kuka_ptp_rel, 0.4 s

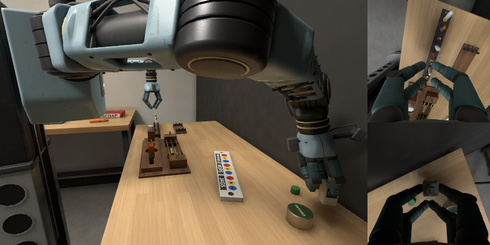R joints 93 61 -109 82 -100 67 -26, 554 -426 62, 18 -16 -97, -65 -76 0, 22, tips 19 -16 130, 19 23 131, -19 6 130, -19 -5 130. L joints 115 86 -113 121 -88 90 35, 384 360 150, 0 0 -100, 100 0 0, 10, tips 19 13 131, 19 -13 130, -19 -13 131, -19 13 131. Torso joints 673. Base. Camera 105 -625 309, 42 87 -25, 90 -43 -1

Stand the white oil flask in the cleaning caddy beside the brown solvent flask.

R: PTP_REL {A1 3.17, A2 4.06, A3 -0.80, A4 20.46, A5 -3.13, A6 1.16, A7 -3.05}
R: GRIP(7.3)
L: PTP_REL {A1 0.01, A2 -0.15, A3 0.01, A4 -0.15, A5 0.08, A6 0.01, A7 -0.01}
L: GRIP(10.1)
